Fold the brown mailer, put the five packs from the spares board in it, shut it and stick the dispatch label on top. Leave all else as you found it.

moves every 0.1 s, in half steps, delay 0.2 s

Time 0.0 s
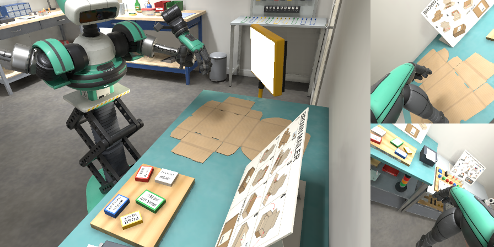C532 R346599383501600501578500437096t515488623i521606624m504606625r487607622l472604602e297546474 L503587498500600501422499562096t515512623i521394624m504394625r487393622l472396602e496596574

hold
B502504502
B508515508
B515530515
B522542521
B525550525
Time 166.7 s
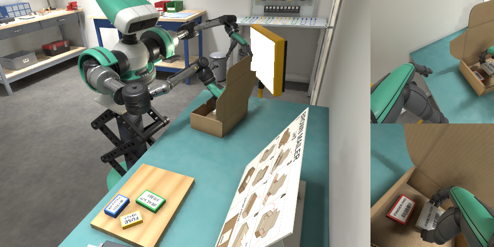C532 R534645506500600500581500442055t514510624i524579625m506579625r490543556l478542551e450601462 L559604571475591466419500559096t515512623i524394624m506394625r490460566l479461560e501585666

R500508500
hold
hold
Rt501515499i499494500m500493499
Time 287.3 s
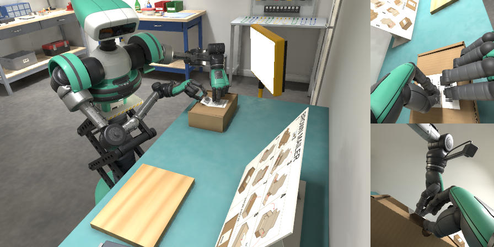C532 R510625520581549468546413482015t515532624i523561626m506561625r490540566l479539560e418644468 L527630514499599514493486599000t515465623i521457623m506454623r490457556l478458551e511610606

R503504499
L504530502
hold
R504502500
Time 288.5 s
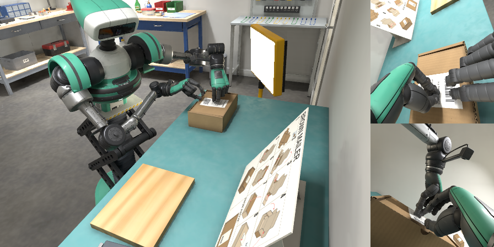C532 R510626520581550468546413482015t515532624i523561626m506561625r490540566l479539560e418645468 L527630514499599514492486599000t515465623i521457623m506454623r490457556l478458551e511610606

R498490490500504500500 L504522500499504502500
R490480476500508500500 L507516499499508502500
R485472444 L516516494
R482470410e467490434 L526516489l501500499
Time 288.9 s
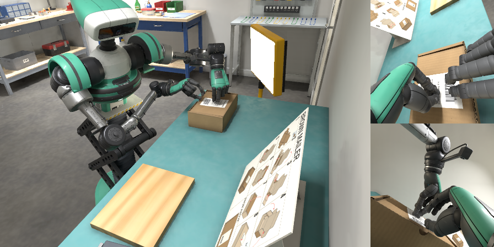C532 R509624518580549466545413481015t515532624i523561626m506561625r490540566l479539560e417645467 L527630514499599514495486599000t515465623i521457623m506454623r490457556l478458551e511611606

R483470386501502503500e453482415 L531516487
R488470380e449478415 L531516487
R496472381501500503500e447474421 L528516490
R501474383501500503500e444472426 L525516493
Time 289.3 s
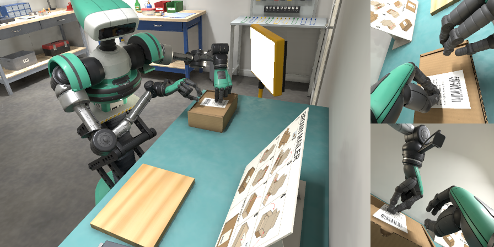C532 R505618498579550465546414480015t515532624i523561626m506561625r490540566l479539560e409642453 L531629511499599513496486599000t515465624i522457623m506455623r490457556l478458551e512612602

R504476382503500503500e444466433 L523516492
R504476389 L520516493
R502486423501500503500 L515516495
R504494465
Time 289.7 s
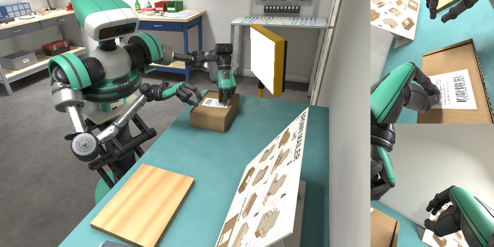C532 R505613475578552466548415479015t515532624i523561626m506561625r490540566l479539560e398636439 L534629510499599513496487599000t515464623i522456623m506455623r490457556l478458551e513612600

R506500492
L506516502
L492516508502500501500
R503504499 L477516514
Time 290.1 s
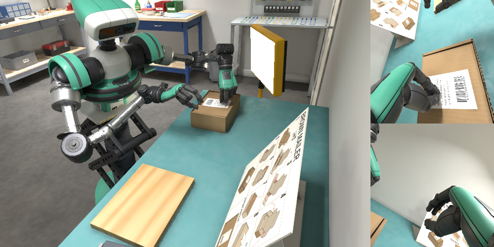C532 R505611471578553466548415479015t515532624i523561626m506561625r490540566l479539560e396634436 L535629510499599513496487599000t515464624i522456623m506455623r490457556l478458551e513612599

L464516519
L457516521
L454516522
L454516522
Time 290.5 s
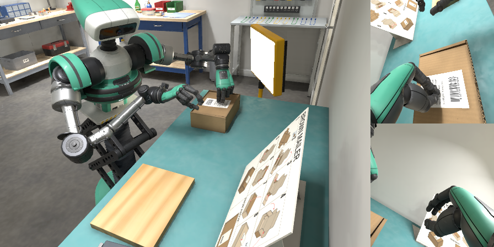C532 R506612471578553466548415479015t515532624i523561626m506561625r490540566l479539560e396634436 L528629513499599514496486599000t513463623i522456623m506454623r490457556l478458551e511611604

L456514523
L457514521
L459514520
L463512517
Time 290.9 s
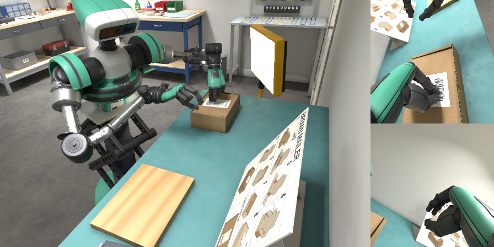C532 R506612471578553466548415479015t515532624i523561626m506561625r490540566l479539560e396634436 L521630516500599514496486599000t513463623i522456623m506454623r490457556l478458551e509609610

L475508513
L489502506
L499488502
L500476500m500501500
